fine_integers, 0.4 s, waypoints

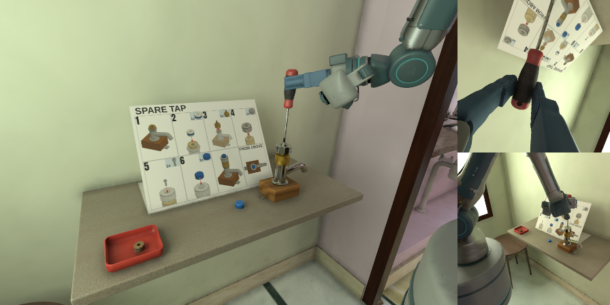R 574 -122 339, 84 50 -20, -51 86 -2, 32. Base. Camera 98 324 381, 82 -46 -36, -48 -88 2
57358,-12200,33867,-4842,17246,3711,3154,0,0,0

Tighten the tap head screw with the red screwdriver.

57932,-11991,33578,-850,17930,473,2096,-5,3,-2
